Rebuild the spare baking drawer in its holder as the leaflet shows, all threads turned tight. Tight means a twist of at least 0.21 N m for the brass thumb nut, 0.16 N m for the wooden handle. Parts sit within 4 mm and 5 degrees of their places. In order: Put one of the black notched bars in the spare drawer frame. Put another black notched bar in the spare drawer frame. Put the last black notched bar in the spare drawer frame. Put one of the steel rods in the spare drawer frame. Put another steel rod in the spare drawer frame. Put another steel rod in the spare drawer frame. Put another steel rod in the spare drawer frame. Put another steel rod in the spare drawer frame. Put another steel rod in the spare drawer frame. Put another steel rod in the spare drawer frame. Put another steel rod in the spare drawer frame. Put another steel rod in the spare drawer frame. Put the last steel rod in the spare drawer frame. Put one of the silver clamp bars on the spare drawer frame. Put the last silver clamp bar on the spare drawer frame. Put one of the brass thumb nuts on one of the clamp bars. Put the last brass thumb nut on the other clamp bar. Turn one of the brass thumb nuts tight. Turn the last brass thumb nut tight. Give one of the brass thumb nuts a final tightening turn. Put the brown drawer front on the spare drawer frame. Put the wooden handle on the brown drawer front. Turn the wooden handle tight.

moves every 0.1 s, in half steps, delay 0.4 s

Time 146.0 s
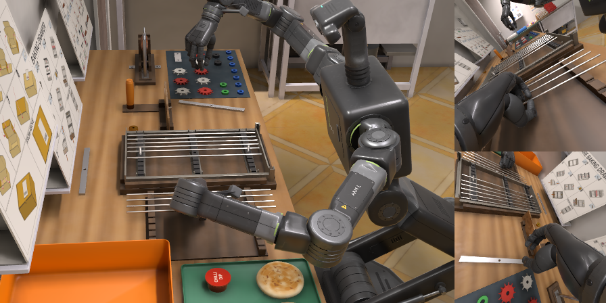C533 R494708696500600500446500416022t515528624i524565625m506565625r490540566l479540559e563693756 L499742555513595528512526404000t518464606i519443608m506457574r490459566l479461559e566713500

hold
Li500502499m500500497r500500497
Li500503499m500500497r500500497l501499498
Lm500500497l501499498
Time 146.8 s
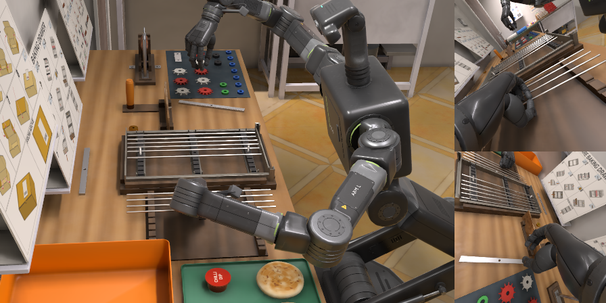C533 R494708696500600500446500416022t515528624i524565625m506565625r490540566l479540559e563693756 L499742555513595528512526404000t518463605i519448607m507457570r490459562l479460556e566713500

L502442506497500500500e488474504
L499440518e482470509
L496450544493500501500t500496498m500499498r500499499l500499499
L494472571489500499500
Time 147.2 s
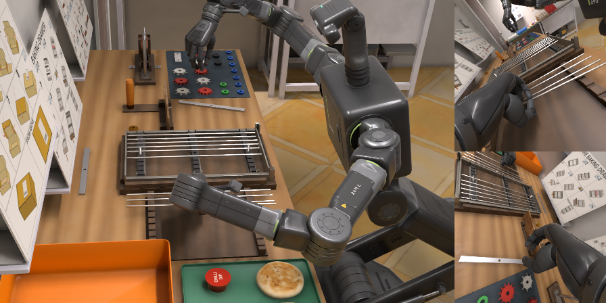C533 R494708696500600500446500416022t515528624i524565625m506565625r490540566l479540559e563693756 L499737555513595528512526404000t518463606i519448608m507456566r490460559l479460553e565711500

L491492593484500499500
L489498607483500501500r499499499e445482543
L490498611483500501500e441476551
L492496613483500501500e438474561
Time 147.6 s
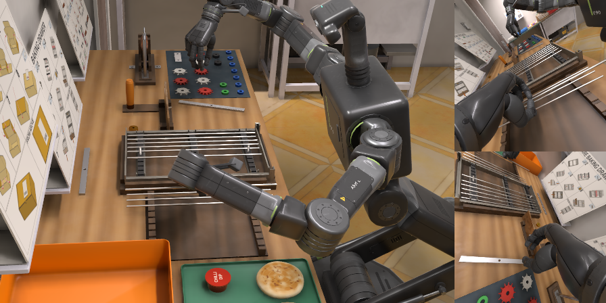C533 R494708696500600500446500416022t515528624i524565625m506565625r490540566l479540559e563693756 L498725559513596525512524404000t518463606i519448608m507456564r490459557l479459552e562706501

L493498605484500499500e444476564
L493500592487500500500
L495510565490500500500
L497524538493500501500
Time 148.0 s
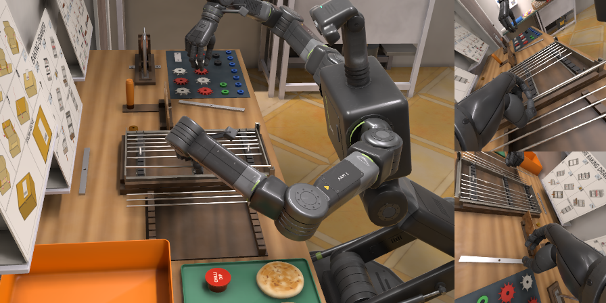C533 R493708696500600500446500416022t515528624i524565625m506565625r490540566l479540559e563693756 L496725580515598513512512401000t518463606i519448608m507455563r490457556l478459551e551702510

L499526516
hold
hold
hold
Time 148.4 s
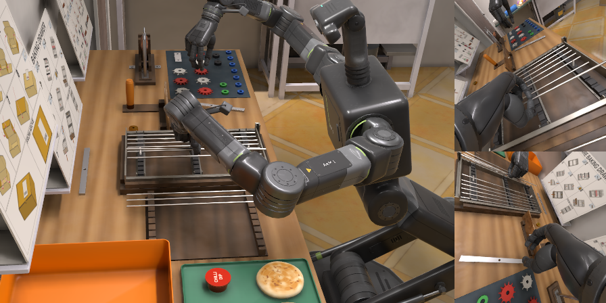C533 R494708697500600500446500416022t515528624i524565625m506565625r490540566l479540559e563693756 L494726599515599503512501401000t518463606i519448608m507455563r490457556l478459551e540698522

hold
L502498499
hold
hold
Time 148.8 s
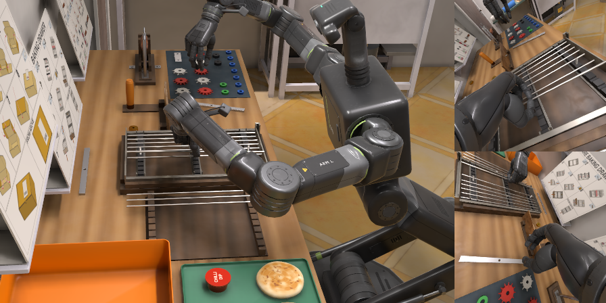C533 R494708696500600500446500416022t515528624i524565625m506565625r490540566l479540559e563693756 L493729601515599501512500401000t518463606i519448608m507455563r490457556l478459551e539700523

L501508504
L501518512501498502500
L500524510
L501522504
L502520499
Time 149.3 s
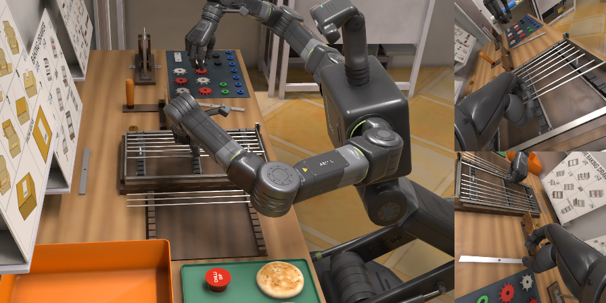C533 R494708697500600500446500416022t515528624i524565625m506565625r490540566l479540559e563693756 L493729601515599502512500401000t518463606i519448608m507455563r490457556l478459551e539700523

L502516499
L502510499
Lt500497499
Lt500499499i500501499
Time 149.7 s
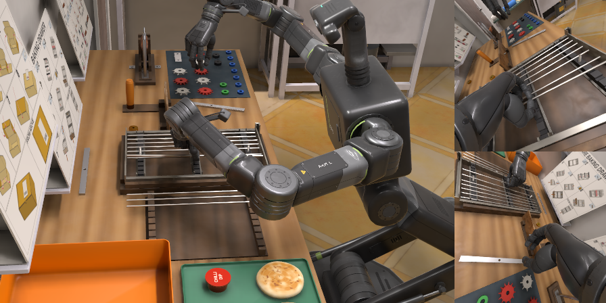C533 R494708697500600500446500416022t515528624i524565625m506565625r490540566l479540559e563693756 L493735603515599502513500401000t518463606i519448608m507455563r490457556l478459551e539702524

Lt500501500i500499500
Lt500502500i500498500
Lt500502500i500498500
Lt500504500i499494500m500501502r500501502l500501502
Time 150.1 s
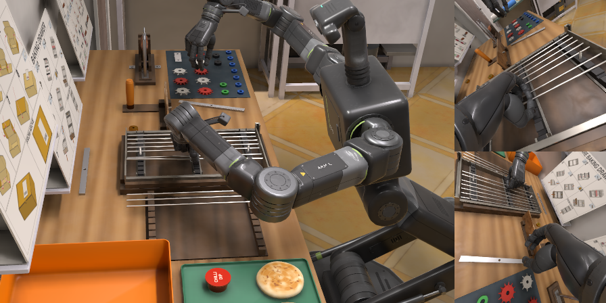C533 R494708697500600500446500416022t515528624i524565625m506565625r490540566l479540559e563693756 L493737603515599502513500401000t518463606i519448608m507455563r490457556l478459551e539704524

Lt500504500i499493500m500501506r500501504
Lt500502500m500502507l501502505
Lm500501507r500501506l501501503
Lm500500505
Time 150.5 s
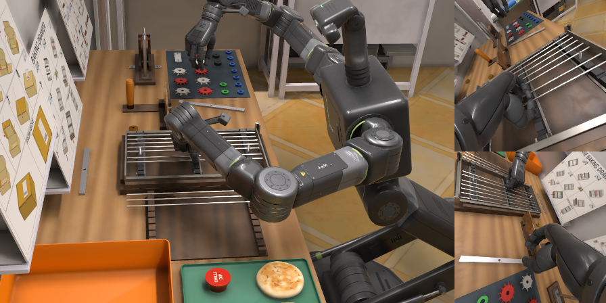C533 R494708697500600500446500416022t515528624i524565625m506565625r490540566l479540559e563693756 L493737603515599502513500401000t518464606i519446608m507455563r490457556l478459551e539704524

Lm500499504r500501505l500500502
Lr500500502
Lr500500502
Ll500500502
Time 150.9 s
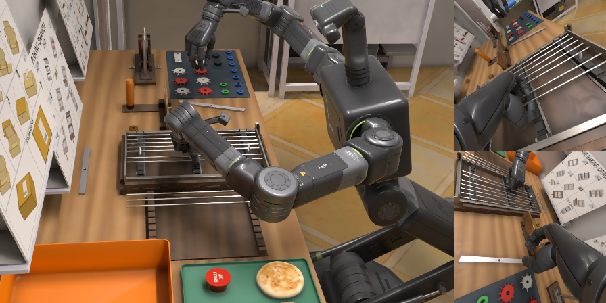C533 R494708697500600500446500416022t515528624i524565625m506565625r490540566l479540559e563693756 L493737603515599502513500401004t518467606i518439608m507458571r490459562l479460556e539704524

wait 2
L501478489503500500500l501500501e502486496
L500462474
L502466448508500501500
L507486424513502500500
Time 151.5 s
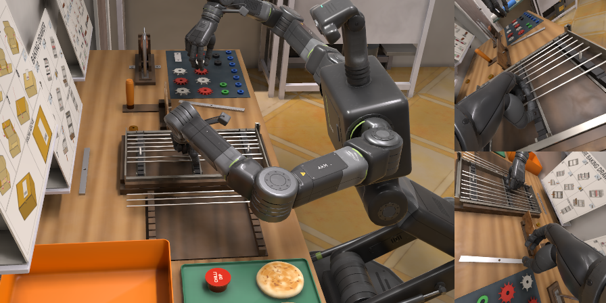C533 R494708697500600500446500416022t515528624i524565625m506565625r490540566l479540559e563693756 L493737603515599502513500401004t518467606i518439608m507457574r490460566l478461559e539704524

L512498402517502499500
L514500391518500501500e558522437
L513500386518500501500e559516442
L514500388518500501500
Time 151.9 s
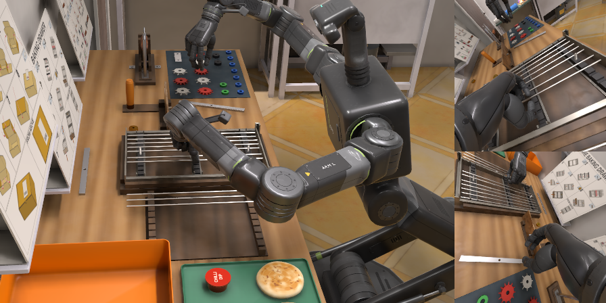C533 R494708697500600500446500416022t515528624i524565625m506565625r490540566l479540559e563693756 L493731596514599506513504401004t518467606i518439608m507457574r490460566l479461559e541702521

L514504401517502499500
L510508419513502500500
L508522448507500499500
L505532474
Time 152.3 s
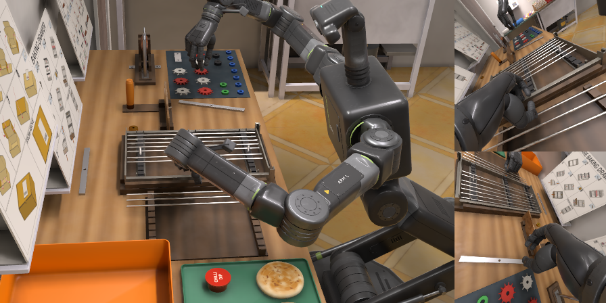C533 R494708696500600500446500416022t515528624i524565625m506565625r490540566l479540559e563693756 L495731574513597519512518402004t518467606i518439608m507457574r490460566l479461559e553706508

L503522490502500499500
hold
hold
hold
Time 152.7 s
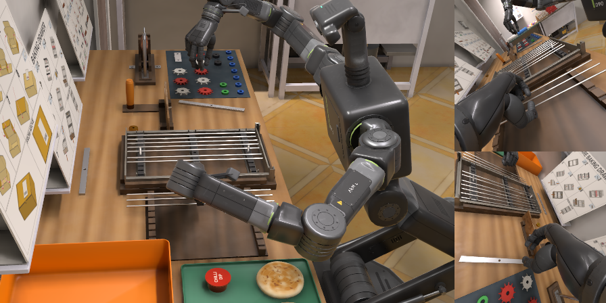C533 R494708696500600500446500416022t515528624i524565625m506565625r490540566l479540559e563693756 L497735560513595527512526404004t518467606i518439608m507457574r490460566l479461559e562710501

hold
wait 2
L501498502
hold
hold
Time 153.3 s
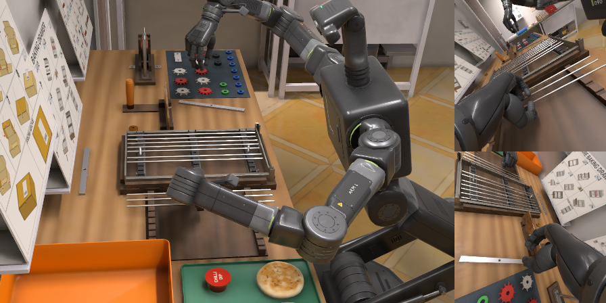C533 R494708696500600500446500416022t515528624i524565625m506565625r490540566l479540559e563693756 L497737559514595528512526404004t518467606i518439608m507457574r490460566l479461559e563712501

hold
L504508502
L506518505498500501500
L508522507
L505518506e504502499
L502512503
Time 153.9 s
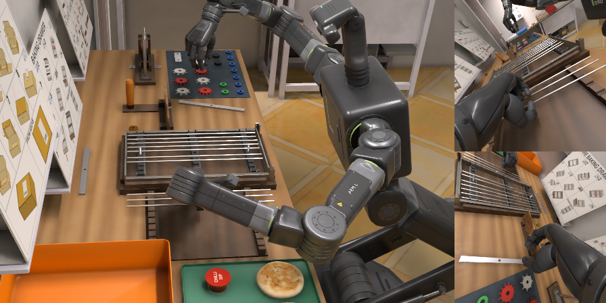C533 R494708696500600500446500416022t515528624i524565625m506565625r490540566l479540559e563693756 L497737560514595528512526404004t518467606i518439608m507457574r490460566l479461559e563712501

hold
hold
hold
Lt500496500i500505500
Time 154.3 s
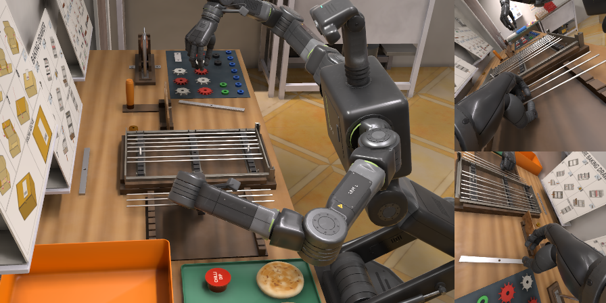C533 R494708696500600500446500416022t515528624i524565625m506565625r490540566l479540559e563693756 L498742561513595527512525404004t518467606i518439608m507457574r490460566l479461559e563713501

hold
Li500505500
Lt500498501i501505500
Li501505500
Lt500503500i500502500
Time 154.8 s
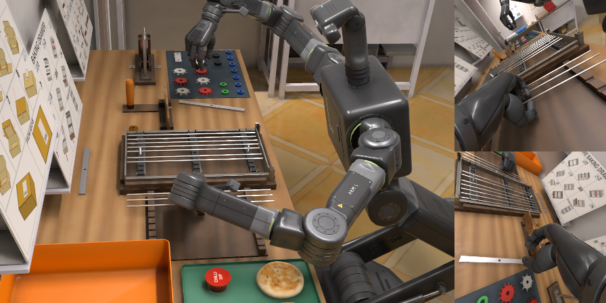C533 R494708696500600500446500416022t515528624i524565625m506565625r490540566l479540559e563693756 L498742561513595527512526404001t518465606i518441608m507457574r490460566l479461559e564713501

Lt500500498i500501498
Lt500497497i500503497m500500497r500500497l500500497
hold
Lm500500497r500500497l501500497
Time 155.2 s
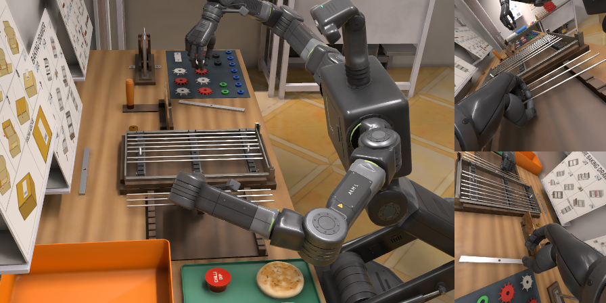C533 R494708696500600500446500416022t515528624i524565625m506565625r490540566l479540559e563693756 L498742561513595527512526404000t518463607i519447608m507457574r490460566l479461559e564713501

L503488500m500500497r500500497l501499498
L503468500i500503499m500500497l501499498
L503452500m500500497r500500497l500500498
L503444500t501497499m500500497r500500497l500500498
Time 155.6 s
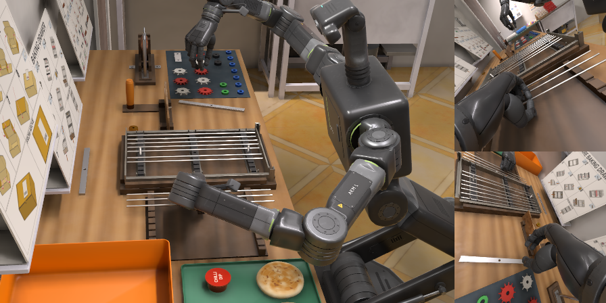C533 R494708696500600500446500416022t515528624i524565625m506565625r490540566l479540559e563693756 L498742561513595527512526404000t518463605i519448607m507456571r490460563l479461557e564713501

L501442507i501504498m500500497l500500498
L498438520496500501500m500500497r500499497l500499498
L496450544490500500500t500496499m500500497l500499498e471468518
L494472573484500499500e459470529
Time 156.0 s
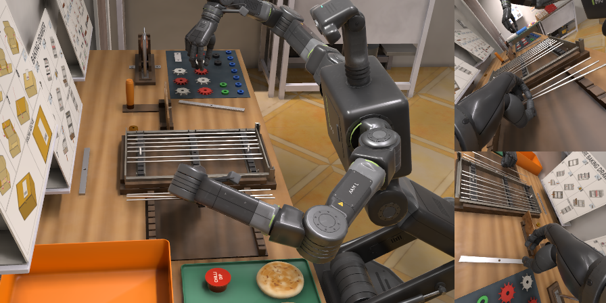C533 R494708696500600500446500416022t515528624i524565625m506565625r490540566l479540559e563693756 L498736561513595527512525404000t518463605i519448607m507456568r490460560l479460554e563711501

L494490596480500498500e451476541
L491496609477500500500m500499499r500499499l500499499e441476554
L491500606477500500500e440474559
L491502593480500500500e447476559
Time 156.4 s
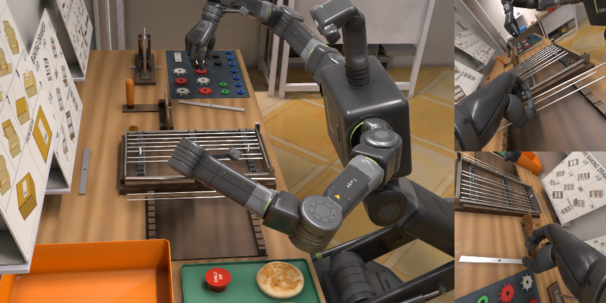C533 R494708696500600500446500416022t515528624i524565625m506565625r490540566l479540559e563693756 L497725567513597522512521403000t518463606i520448607m507456564r490459557l478459552e559706503

L494508568487500500500r499498499e461486548
L498522540493500501500e480500526
L501526514
L502514503
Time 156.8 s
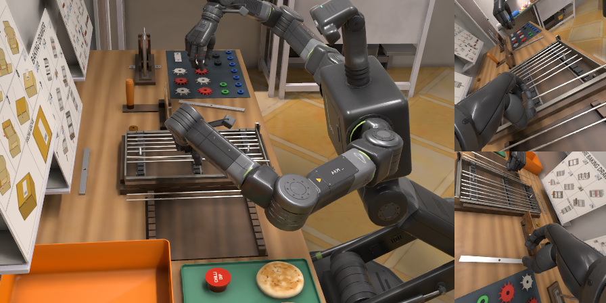C533 R494708697500600500446500416022t515528624i524565625m506565625r490540566l479540559e563693756 L495725588515599507512505401000t518463606i519448608m507455563r490458556l478458551e547701513

hold
hold
L502498499
hold
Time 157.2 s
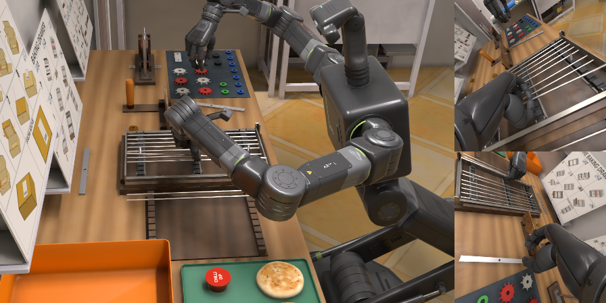C533 R494708697500600500446500416022t515528624i524565625m506565625r490540566l479540559e563693756 L494730596515599501512500401000t518463606i519448608m507455563r489457556l478458551e542700520

hold
hold
hold
hold
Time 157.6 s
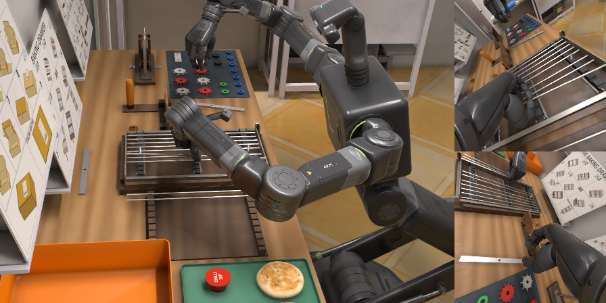C533 R494708697500600500446500416022t515528624i524565625m506565625r490540566l479540559e563693756 L494730596515599502512500401000t518463606i519448608m507455563r489457556l478458551e542700520

hold
L503496498
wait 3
L499508506500496500500
L500518513499492498500
L501524512
L501522504
L502520499
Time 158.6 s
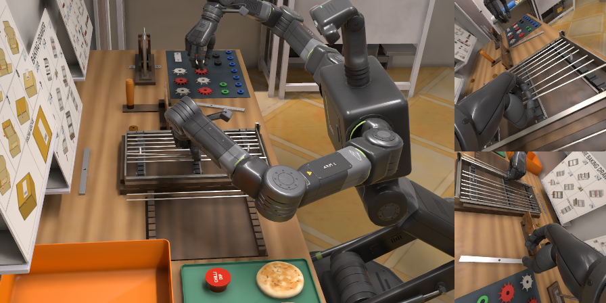C533 R494708697500600500446500416022t515528624i524565625m506565625r490540566l479540559e563693756 L494729596515599502512500401000t518463606i519448608m507455563r489457556l478458551e542700520

L502518499
hold
L503502498t501497499
L503498498t500499500i500501500
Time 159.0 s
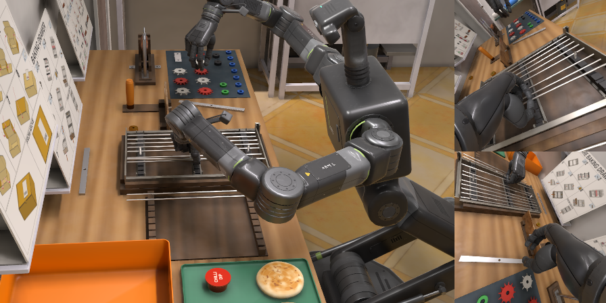C533 R494708697500600500446500416022t515528624i524565625m506565625r490540566l479540559e563693756 L493734598516599502515499401000t518463606i519448608m507455563r489457556l478458551e541702520

Lt500501500i500499500
Lt500502500i500498500
Lt500502500i500498500
L502498499t500504500i499494500m500500502r500501501l500501501
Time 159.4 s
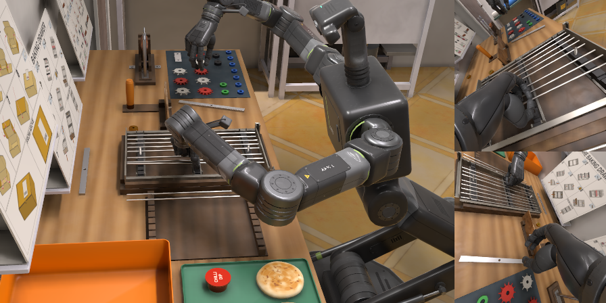C533 R494708697500600500446500416022t515528624i524565625m506565625r490540566l479540559e563693756 L493737598515599502515499401000t518463606i519448608m507455563r489457556l478458551e542703520

Lt500504501i499493500m500501506r500501502l501503503
Lt500502500i499494500r500502506l500501504
Lm499500506r500501504l501502504
Lm499500506r500502506l501501505
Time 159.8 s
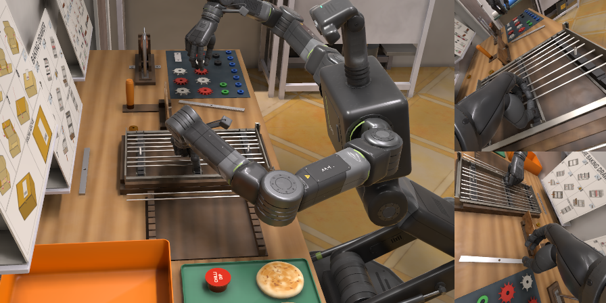C533 R494708697500600500446500416022t515528624i524565625m506565625r490540566l479540559e563693756 L493737598515599502515499401000t518464606i519446608m507455563r489457556l478458551e542703520

Lr500501505l500500503
Ll500500503
hold
Lm500500501r500500501
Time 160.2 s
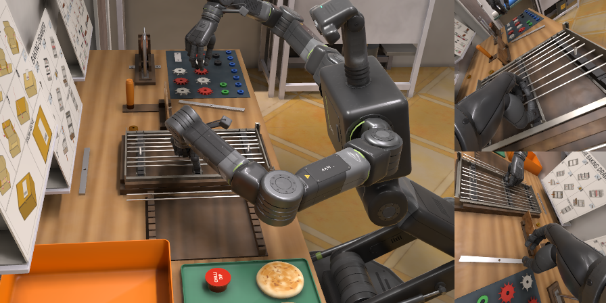C533 R494708697500600500446500416022t515528624i524565625m506565625r490540566l479540559e563693756 L493737598515599502515499401004t518467606i518439608m507456569r490459560l478460554e542703520

Li499500500l501500501
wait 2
L500480490503500500500
L499462476506500501500
L504468449511500501500
L510484421517502502500e542512450
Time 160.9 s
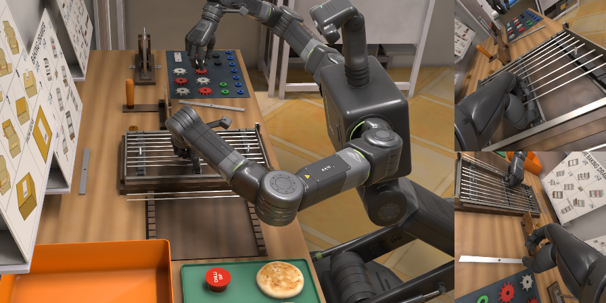C533 R494708697500600500446500416022t515528624i524565625m506565625r490540566l479540559e563693756 L493737598515599502515499401004t518467606i518439608m506457574r490460566l479461559e542703520

L513498399522502503500e557524440
L515500392525502503500e561528442
L514506398524502502500e556526451
L512512415518502501500
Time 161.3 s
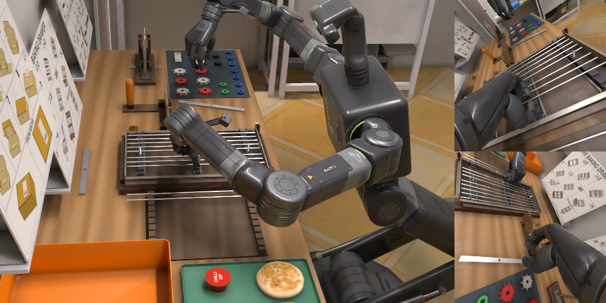C533 R494708697500600500446500416022t515528624i524565625m506565625r490540566l479540559e563693756 L493732593515599506515503401004t518467606i518439608m506457574r490460566l479461559e544703517

L507520447513502500500
L505530474
L503522490
hold
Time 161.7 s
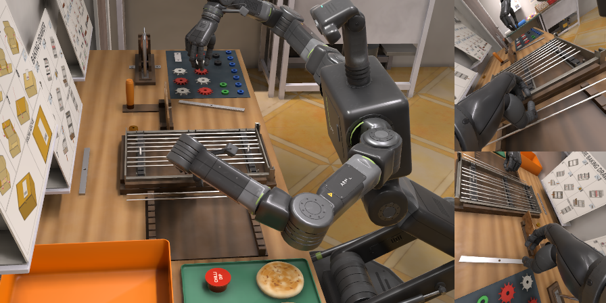C533 R494708696500600500446500416022t515528624i524565625m506565625r490540566l479540559e563693756 L496732573513597522514520403004t518467606i518439608m506457574r490460566l479461559e557708505

hold
L503498500
hold
hold
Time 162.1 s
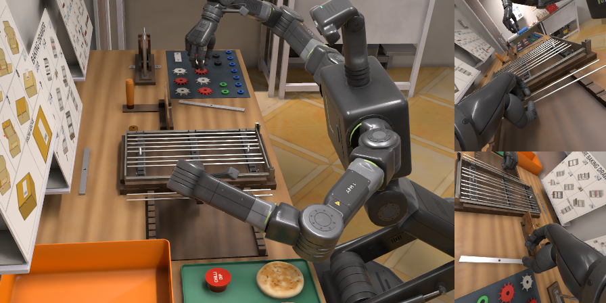C533 R494708696500600500446500416022t515528624i524565625m506565625r490540566l479540559e563693756 L497737565513595528513526404004t518467606i518439608m506457574r490460566l479461559e561712502

L502508503
L503518508
L503522508502502499500
L503520508
L502510503
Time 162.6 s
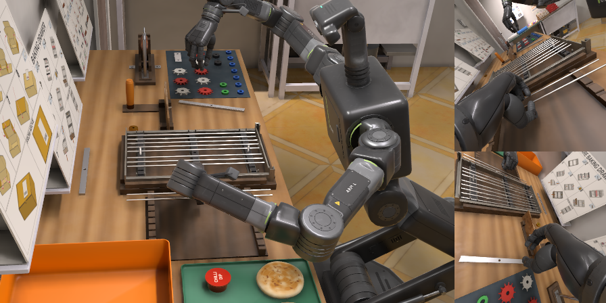C533 R494708696500600500446500416022t515528624i524565625m506565625r490540566l479540559e563693756 L497737565513595527513526404004t518467606i518439608m506457574r490460566l479461559e561712502

hold
hold
Lt500495500i501505500
hold
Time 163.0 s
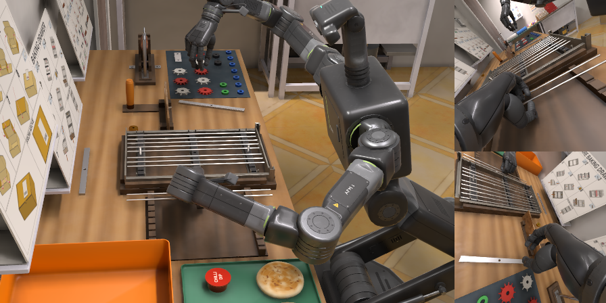C533 R494708696500600500446500416022t515528624i524565625m506565625r490540566l479540559e563693756 L497742567514595528512526404004t518467606i518439608m506457574r490460566l479461559e561714503

Li501505500
Lt500502501i500505500
Lt500504500i500505500
Lt500503499i500501499
Lt500497498i501503498m500500499r500500499l500500499
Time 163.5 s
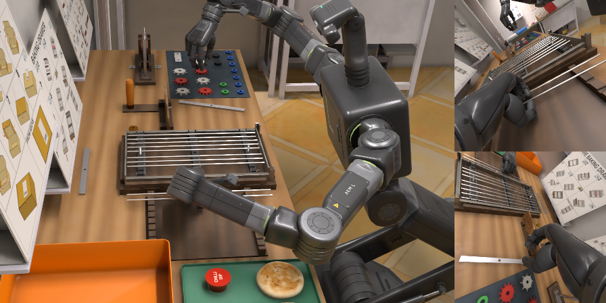C533 R494708696500600500446500416022t515528624i524565625m506565625r490540566l479540559e563693756 L497742567514595528512526404000t518464606i519442608m506457574r490460566l479461559e561714503

Lt501494498i501504497m500500497r500500497l500500497
Ll501500497
Lt500497499i500502499m500500497r500500497
Li500503499m500500497r500500497l501499498
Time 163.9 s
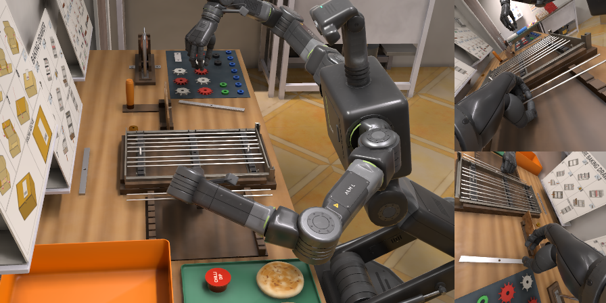C533 R494708696500600500446500416022t515528624i524565625m506565625r490540566l479540559e563693756 L497742567514595528512526404000t518466606i519447608m506457574r490460566l479461559e561714503

Lt500497499m500500497l500500498
L503488500i501504498m500500497r500500497l500500498
L503470500t500496499m500500497r500499497l500500498
L502452499
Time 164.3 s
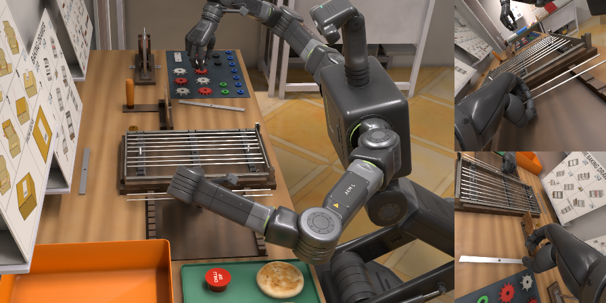C533 R494708696500600500446500416022t515528624i524565625m506565625r490540566l479540559e563693756 L497742567514595528512526404000t518463605i519448607m506456571r490460563l479461556e561714503

L502442499m500500497r500499497l500499498e494474502
L501440507497500500500
L499440521493500501500
L496454546486500501500i500505497m500499498r500499499l500499499
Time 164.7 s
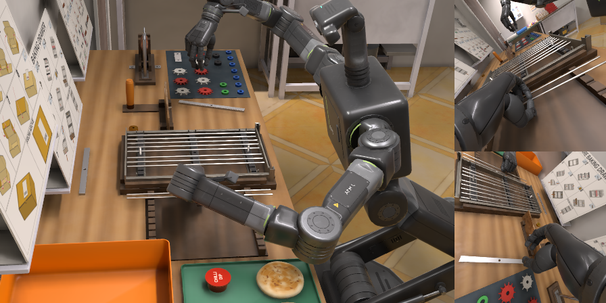C533 R494708696500600500446500416022t515528624i524565625m506565625r490540566l479540559e563693756 L497740567514595528512526404000t518463606i519448607m506456567r490460560l479460554e561713503

L493472576477500500500
L492492590472500499500e445464550
L493500589473500501500r500499499e446464555
L496508566478500502500e460476543
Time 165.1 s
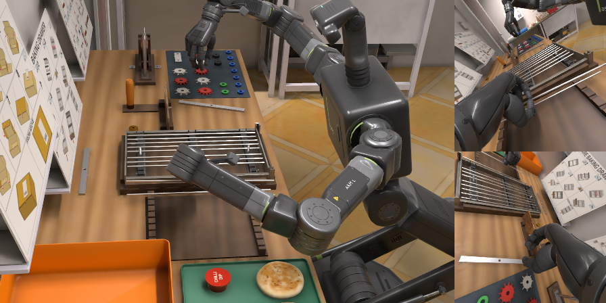C533 R494708696500600500446500416022t515528624i524565625m506565625r490540566l479540559e563693756 L497728569514596526512524404000t518463606i519448608m506456565r490459557l478459552e558708504

L498522540488498501500
L499524516496498501500
L501514504
L503502500
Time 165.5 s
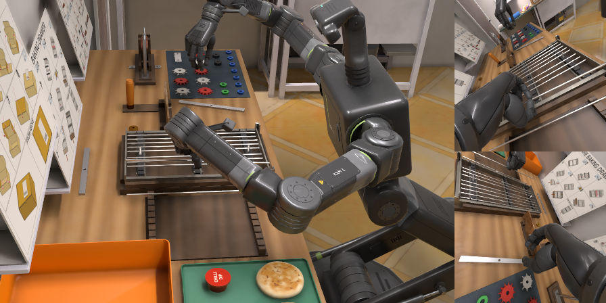C533 R493708697500600500446500416022t515528624i524565625m506565625r490540566l479540559e563693756 L495725585514599508512506401000t517463606i519448608m506455563r490458556l478459551e548701513

hold
hold
hold
L501508504500502497500
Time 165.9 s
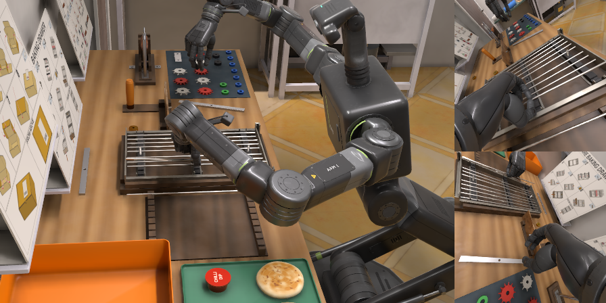C533 R493708696500600500446500416022t515528624i524565625m506565625r490540566l479540559e563693756 L494729590514599502513500401000t517463606i519448608m506455563r490457556l478459551e544700517

L500516513
L501522512500500497500
L501520504
L502518499
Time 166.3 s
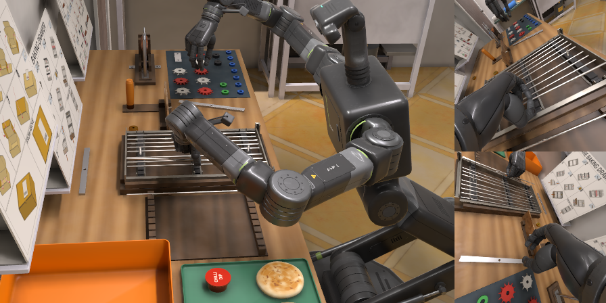C533 R494708697500600500446500416022t515528624i524565625m506565625r490540566l479540559e563693756 L494729591514599502513500401000t517463606i519448608m506455563r490457556l478459551e544701517

L503514498
L503508498
L502502499t500497499i501504498
Lt500499499i500501499
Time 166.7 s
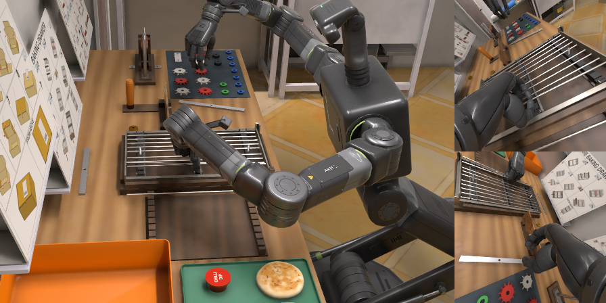C533 R493708697500600500446500416022t515528624i524565625m506565625r490540566l479540559e563693756 L494734593516599502512500401000t517463606i519448608m506455563r490457556l478459551e543703518

Lt500501500i500499500
Lt500502500i500498500
Lt500502500i500498500
Lt500503500i500497500
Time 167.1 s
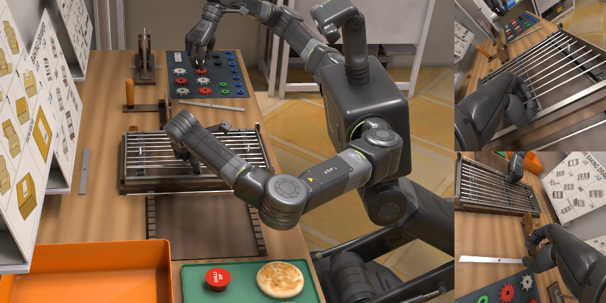C533 R494708697500600500446500416022t515528624i524565625m506565625r490540566l479540559e563693756 L494736593516599502512500401000t517463606i519448608m506455563r490457556l478459551e544704518

Lt500505500i499493500m500500502r500501501l500501501
Lm500501506r500503503l501502503
Lr500502506l501502505
Lm500500506
